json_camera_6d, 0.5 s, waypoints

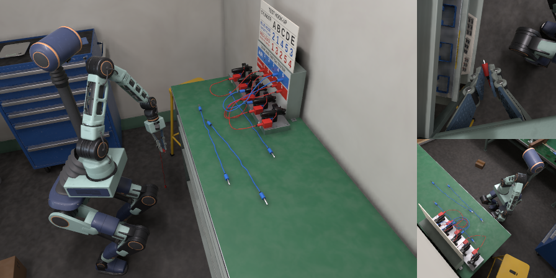R -264 50 1783, 20 86 47, -79 43 -44, 11. Base. Camera 1772, -6 -77 -64
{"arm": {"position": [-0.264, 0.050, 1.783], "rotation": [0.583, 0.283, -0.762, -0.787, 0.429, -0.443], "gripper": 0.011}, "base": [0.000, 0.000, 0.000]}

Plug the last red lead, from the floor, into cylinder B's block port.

{"arm": {"position": [-0.270, -0.042, 1.707], "rotation": [0.583, 0.283, -0.762, -0.788, 0.428, -0.443], "gripper": 0.000}, "base": [0.000, 0.000, 0.000]}
